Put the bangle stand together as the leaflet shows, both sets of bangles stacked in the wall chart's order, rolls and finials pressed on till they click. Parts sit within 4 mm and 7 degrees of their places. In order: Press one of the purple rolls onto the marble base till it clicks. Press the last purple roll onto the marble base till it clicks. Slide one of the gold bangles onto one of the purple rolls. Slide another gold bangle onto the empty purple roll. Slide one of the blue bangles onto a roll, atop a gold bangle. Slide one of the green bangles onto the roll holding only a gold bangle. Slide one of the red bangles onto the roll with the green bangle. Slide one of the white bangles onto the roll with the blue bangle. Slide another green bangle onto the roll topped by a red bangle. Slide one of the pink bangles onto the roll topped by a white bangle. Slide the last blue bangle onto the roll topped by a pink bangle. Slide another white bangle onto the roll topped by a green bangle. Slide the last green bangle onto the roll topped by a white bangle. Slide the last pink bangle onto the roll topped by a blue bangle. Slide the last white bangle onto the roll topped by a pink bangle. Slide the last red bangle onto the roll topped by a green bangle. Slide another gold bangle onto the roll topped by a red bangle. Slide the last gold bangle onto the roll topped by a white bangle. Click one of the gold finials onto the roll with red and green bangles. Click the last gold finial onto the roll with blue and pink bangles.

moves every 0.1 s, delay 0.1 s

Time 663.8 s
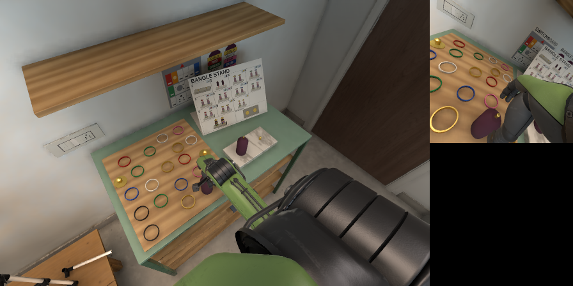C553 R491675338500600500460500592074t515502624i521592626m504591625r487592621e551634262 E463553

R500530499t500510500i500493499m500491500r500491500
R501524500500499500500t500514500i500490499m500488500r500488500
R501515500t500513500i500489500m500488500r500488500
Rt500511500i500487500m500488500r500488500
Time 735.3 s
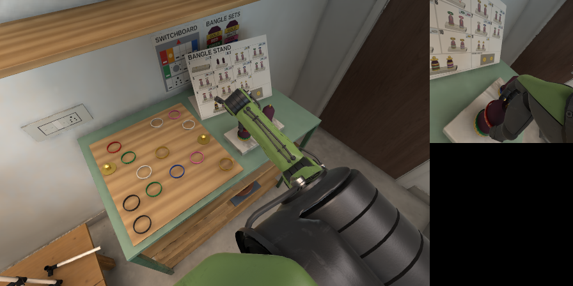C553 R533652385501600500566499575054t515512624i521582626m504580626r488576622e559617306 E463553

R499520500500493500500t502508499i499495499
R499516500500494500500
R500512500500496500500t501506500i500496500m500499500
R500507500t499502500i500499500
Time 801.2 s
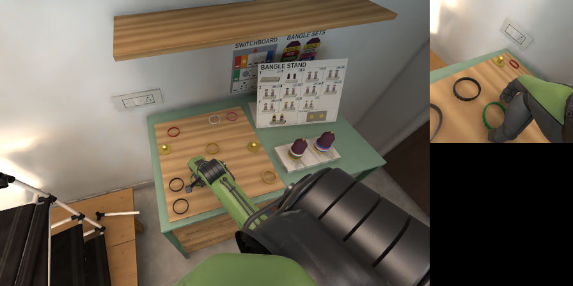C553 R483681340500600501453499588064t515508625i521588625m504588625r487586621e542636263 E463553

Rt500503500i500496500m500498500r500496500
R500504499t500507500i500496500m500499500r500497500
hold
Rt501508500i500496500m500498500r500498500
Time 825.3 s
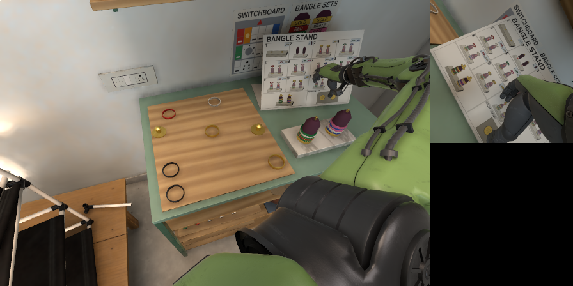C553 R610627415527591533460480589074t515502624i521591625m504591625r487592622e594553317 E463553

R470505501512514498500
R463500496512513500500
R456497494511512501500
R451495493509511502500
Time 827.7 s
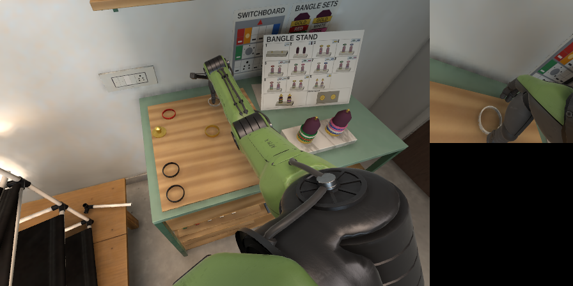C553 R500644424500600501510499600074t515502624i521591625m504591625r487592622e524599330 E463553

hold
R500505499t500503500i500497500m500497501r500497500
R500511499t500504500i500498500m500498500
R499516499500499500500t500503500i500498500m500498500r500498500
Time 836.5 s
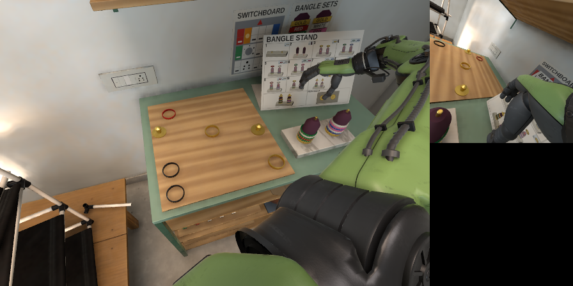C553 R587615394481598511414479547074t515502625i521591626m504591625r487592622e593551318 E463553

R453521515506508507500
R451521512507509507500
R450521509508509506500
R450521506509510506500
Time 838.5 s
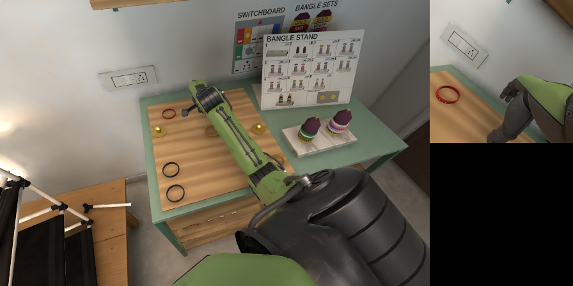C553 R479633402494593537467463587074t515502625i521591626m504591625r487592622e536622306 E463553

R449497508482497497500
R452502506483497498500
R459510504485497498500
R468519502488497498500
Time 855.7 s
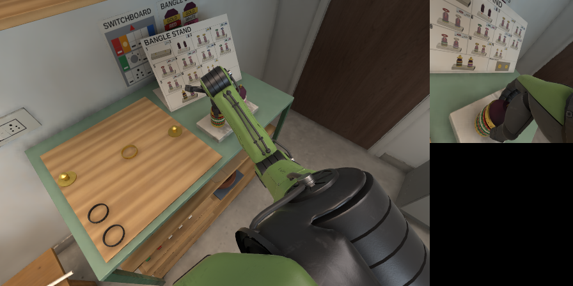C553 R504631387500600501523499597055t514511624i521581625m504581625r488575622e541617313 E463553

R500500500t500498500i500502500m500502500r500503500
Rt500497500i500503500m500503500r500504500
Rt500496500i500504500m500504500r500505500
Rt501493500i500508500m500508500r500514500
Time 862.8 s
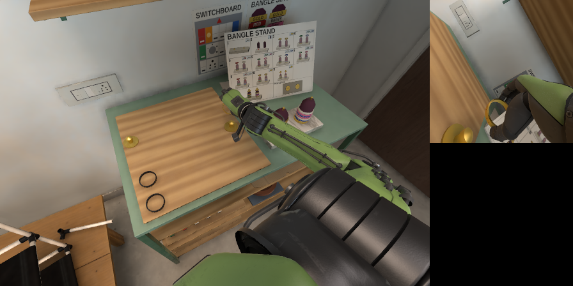C553 R518632393504577563436453561054t515513624i521583625m504582625r488577622e587602299 E463553

R538488523502486489500
R539487524500486488500
R541487524498485488500
R545489522496484489500
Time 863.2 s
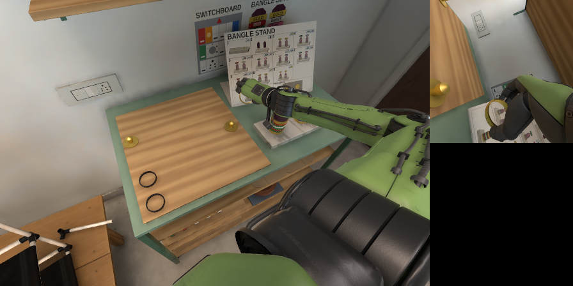C553 R535627403503574567418463544054t515513624i521583625m504582625r488577622e598574308 E463553

R549490518495485490500
R551489512493486493500
R552486505490488495500
R551482498486491497500
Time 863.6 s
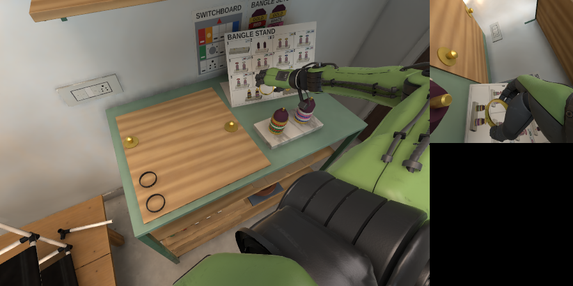C553 R556623411498579562406478525054t515513624i521583625m504582625r488577622e596555315 E463553

R547478491483494498500t499510499m501496499
R539478487481498499500
R532481484480501499500
R527486482480504499500
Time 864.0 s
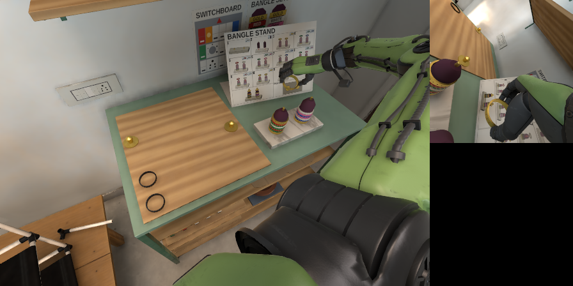C553 R576614407495591541403486520054t514513624i521583625m504582625r488577622e590546320 E463553

R524491481481506499500
R521498481482509500500
R518504481483510500500
R514514484486512500500
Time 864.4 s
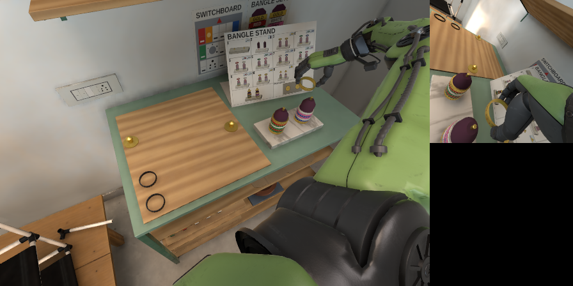C553 R587610399498599515405493530054t513513624i521583625m505582625r488577622e587545324 E463553

R509523489490513500500t502510500m500496500
R505524494495511500500
R502519498499507499500
R500510500500504499500
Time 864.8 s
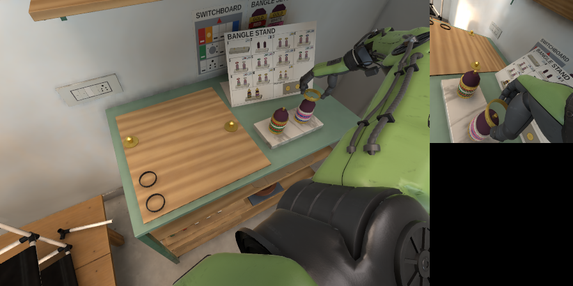C553 R591618393499600500412499547054t514513625i521582625m504582625r488577622e588547323 E463553

R499503500
hold
hold
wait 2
R499499500
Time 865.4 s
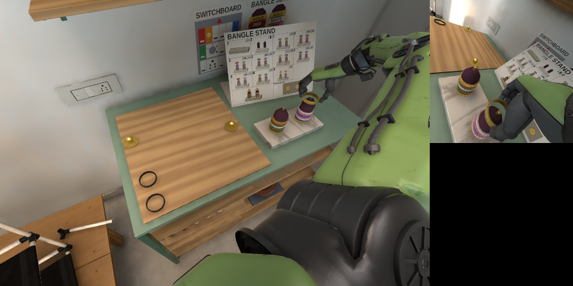C553 R591621393499600500413500550054t514513625i521582625m504582625r488577622e588548323 E463553

hold
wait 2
R500504499501501500500
R501508498501502500500
R501510498500503500500
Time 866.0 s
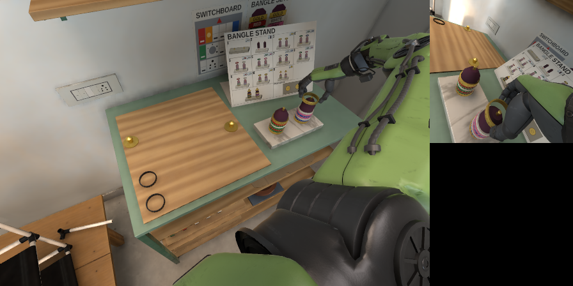C553 R591622393499600500414499551054t514513625i521582625m504582625r488577622e589548322 E463553

R500509499500504500500
R499508500500504500500
R499508500500504500500
R500509500500505500500
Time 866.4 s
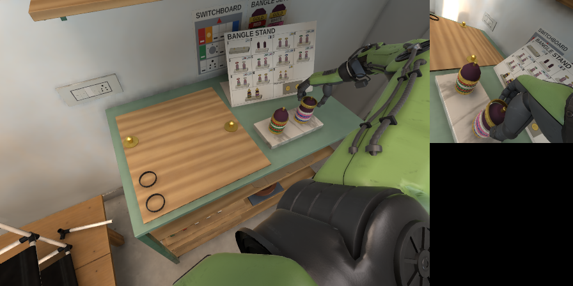C553 R591626393499600500417499555054t514513625i521582625m504582625r488577622e590549321 E463553

R500510500500505500500
R500510500500505500500
R500509500500505500500t500508499i500495500m500498499
R500505500t500503500i500498500m500499500
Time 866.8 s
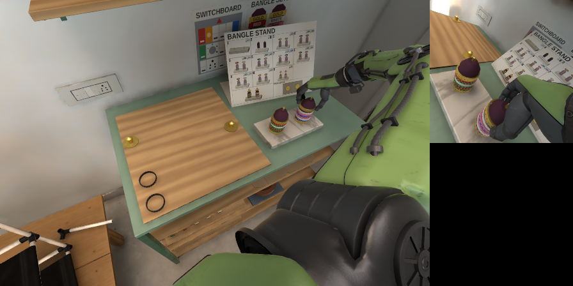C553 R591631393499600500421499562054t514513625i521582625m504582625r488577622e591550320 E463553

Rt500499500i500501500m500501500r500501500
R500500500t500498500i500502500m500502500r500503500
Rt500497500i500503500m500503500r500504500
Rt500496500i500504500m500504500r500505500
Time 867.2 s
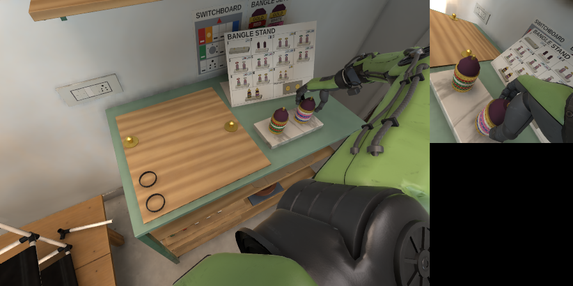C553 R591632393499600500422499563058t514511625i522584625m504584625r488579622e591551320 E463553

Rt501492500i500507500m500507500r500513500
Rm500506500r500511500
Ri499503500
R500497500500499500500t500508500i499491500m500491500r500490499
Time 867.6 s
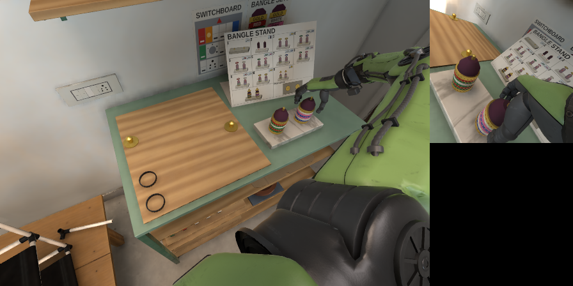C553 R591632393499600500422499563073t515503625i522591626m504591625r488591622e591551320 E463553

R500490500500495500500t500510500i500489500m500488500
R500480500500491500500t500510500i500489500m500488500r500489500
R500469500500486500500t500509500i500495500m500495500
R497459501501483501500t500502500i500495500m500496500r500495500
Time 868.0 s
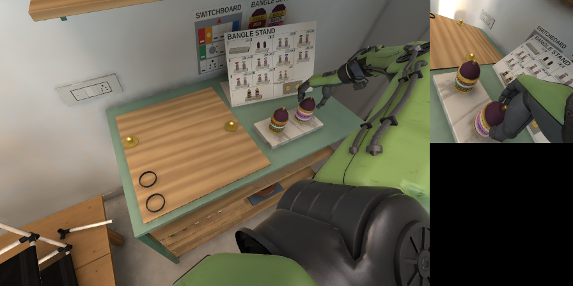C553 R591626393499600500417499555050t515513625i521579626m504578625r488579622e590550321 E463553

R492452503503483502500t500502500i500496500m500497500
R484458508506486504500i500498500m500499500
R472476513511491507500t500507499i500496500m500498500
R464495517514497510500t500502500i500498500m500499500
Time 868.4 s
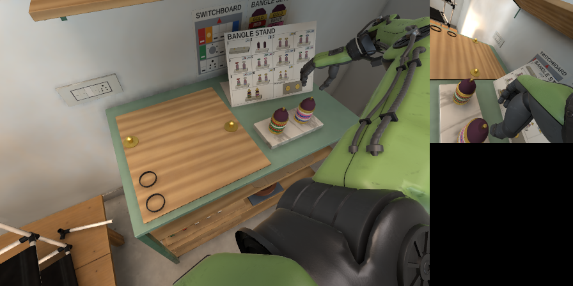C553 R586608396494600507406492535044t515516625i521575626m504575625r488575621e587545324 E463553

R460508518515502511500t500501500i500500499
R458516516515505512500t500499500i500501500
R456520514515507511500i500501500
R454521511515509511500
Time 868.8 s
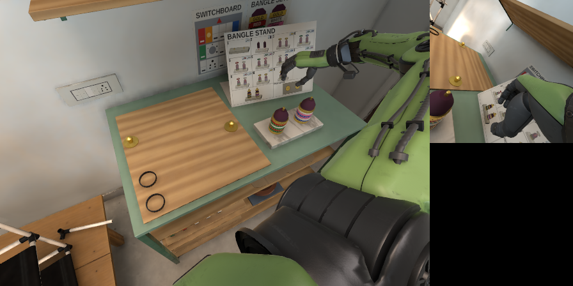C553 R568611404480594529411470533040t515519625i521575625m504574625r488575621e591547320 E463553

R453522508515510510500
R451523504515512509500
R449522500514513508500
R446521496512513507500
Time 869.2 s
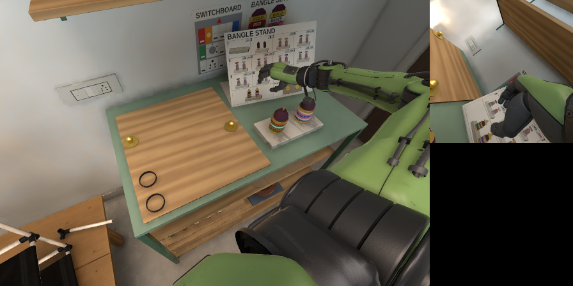C553 R548620408474582551421451538041t515519624i521575625m504574625r488575621e597561313 E463553

R445519492510514506500
R444516488508514505500
R444511485506513504500
R444509483504512503500
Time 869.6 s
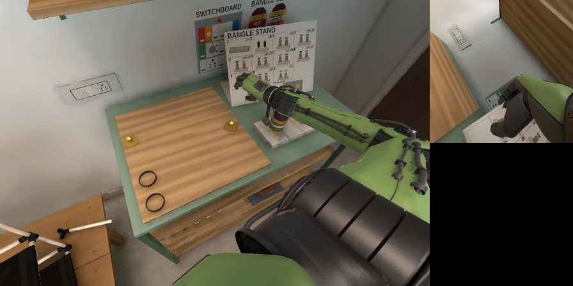C553 R525626404480572566434440545041t515519624i521575625m504574625r488575621e594586306 E463553

R444506483501511501500
R444504483498509500500
R445501482496507500500
R446499482494505499500
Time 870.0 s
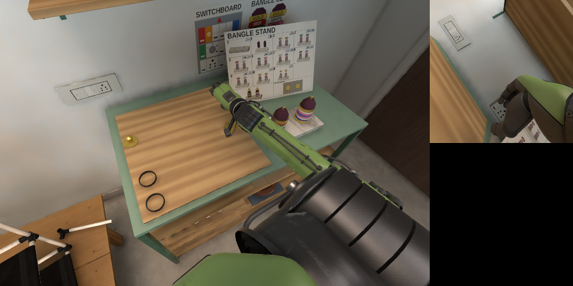C553 R501629397490572569443439555041t515519624i521575625m504574625r488575621e575613299 E463553

R446498483492503499500
R446498483490501498500
R446497483488499498500
R445496482487497498500
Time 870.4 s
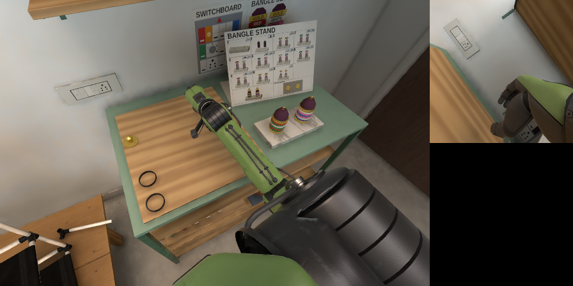C553 R478628390494580559443449564041t515519624i521575625m504574625r488575621e546627296 E463553

R445496482486495497500
R446496482485494497500
R447496482485493497500
R446496481484492497500
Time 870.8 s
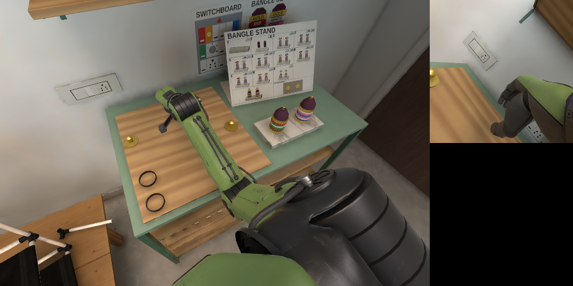C553 R455627382494591540436465569041t515519624i521575625m504574625r488575621e519627297 E463553

R447498481484492497500
R447501480484492497500
R448506478484492496500
R453513479485493496500
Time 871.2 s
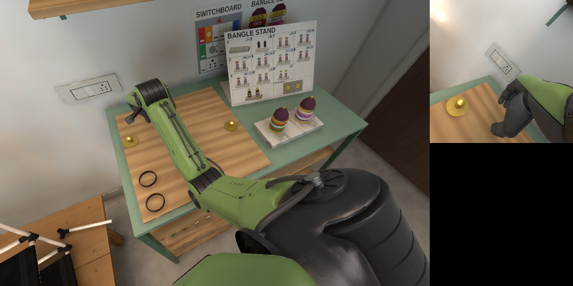C553 R433627373496598517427485566041t515519624i521575625m504574625r488575621e497618300 E463553

R460523481488494497500
R472528486492496498500
R485525492496498499500
R495516497
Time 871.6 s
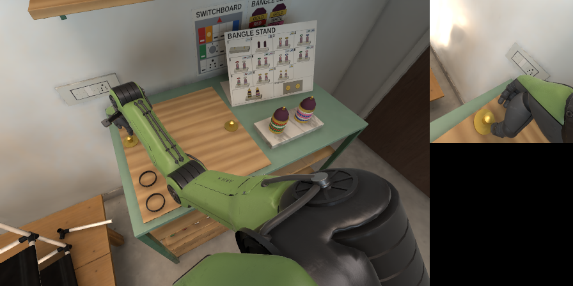C553 R418637365500600501421500562041t515519624i521575625m504574625r488575621e485610300 E463553

R499507498
R499502499
hold
R500500500
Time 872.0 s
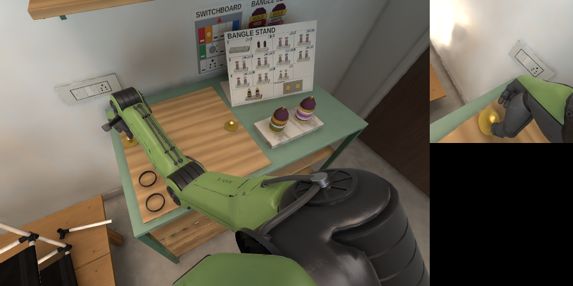C553 R417640364500600500421500562041t515519624i521575625m504574625r488575621e485611299 E463553

R501502500
R501509500500501500500
R500515500
R500519501
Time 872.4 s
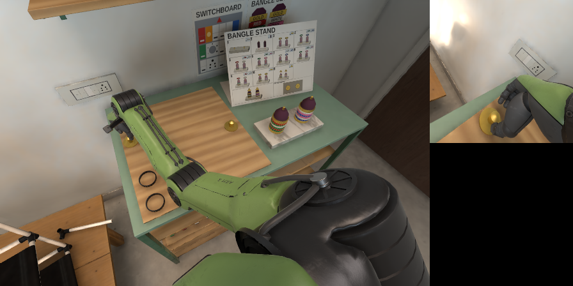C553 R418642365500600500422500562041t515519624i521575625m504574625r488575621e485611299 E463553

R500518500t500508500i500492500m500492500r500493500
R500515500500501500500t500512500i500488500m500488500r500488500
R500510500t500512500i500488500m500488500r500488500
Rt500510500i500494500m500494500r500490500
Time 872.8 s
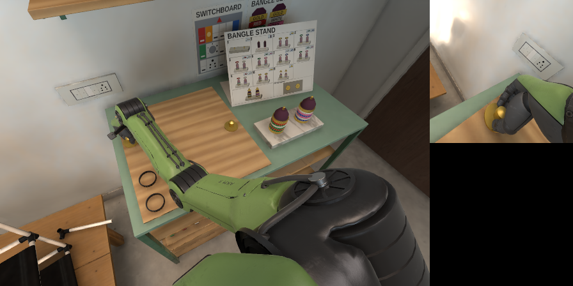C553 R417649365500600500422500563023t515528625i521565626m504565626r488566622e486612298 E463553

Rt500504500i500494500m500495500r500495500
Rt500502499i500498499m500499499r500494500
Rt501508497i500494498m500498499
R500499500t501515495i499492497m500497498
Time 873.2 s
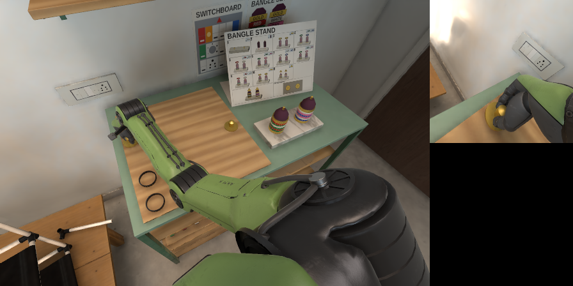C553 R417650365500600500422500563015t515530625i521561626m504560625r488557622e487612298 E463553

R500493500t502516494i499491497m500496498
R502484501t501513496m500495498r500499500
R506475503t501509498i500492498m500496499
R515470508500503499500r500499500
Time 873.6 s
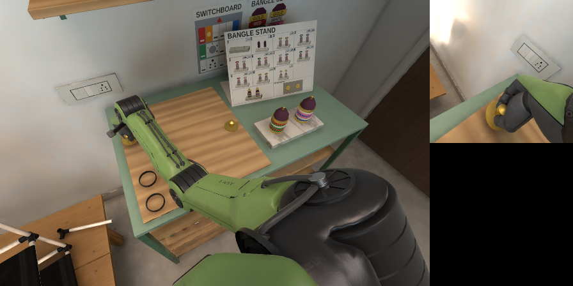C553 R418645365500600500422500563012t515533623i521561625m504560625r488555622e487612298 E463553

R529469514499508499500m500497499
R541471518499512499500
R547475519499515499500t501511497i499492497
R549477518499517500500t501512496i499491497
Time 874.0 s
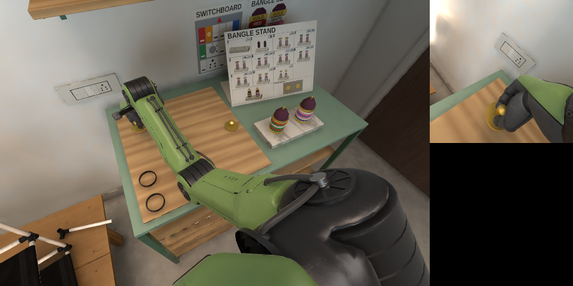C553 R432633371501600500431501573012t515533624i522560625m504559625r488555622e491612303 E463553

R549478517499518500500t502514495i499490496m501496498
R550479517499519500500t502515495
R551480516499520500500
R551480514500520500500m500496499
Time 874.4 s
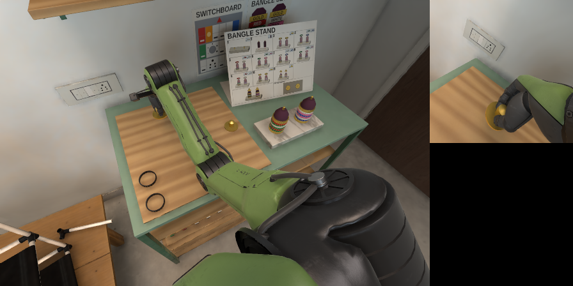C553 R453623378500600498454502589011t515533624i521560625m504559625r488555622e502614309 E463553

R550480513500519500500
R548481512500518499500
R545482511501518499500
R538484509501515500500
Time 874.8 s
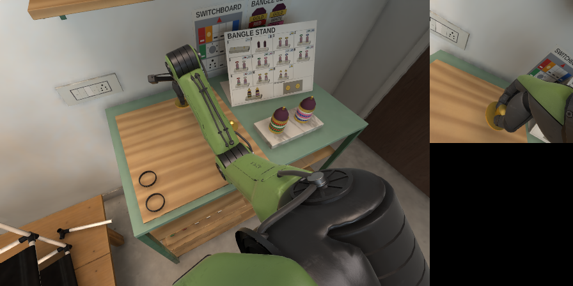C553 R473615384500600499481501598011t515533624i521560625m504559625r488555622e514613316 E463553

R528488506501511499500
R517493503500506499500
R507497501500503499500
hold
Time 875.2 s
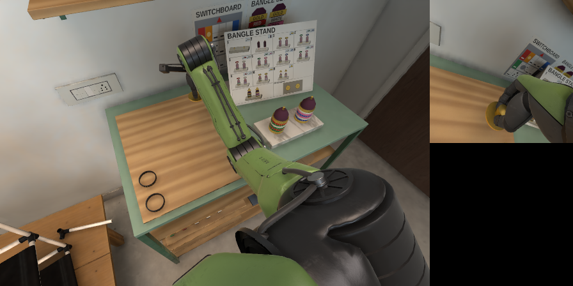C553 R484611386500600500495500600011t515533624i521560625m504559625r488555622e522611320 E463553

hold
hold
R500500500
hold
R500501500
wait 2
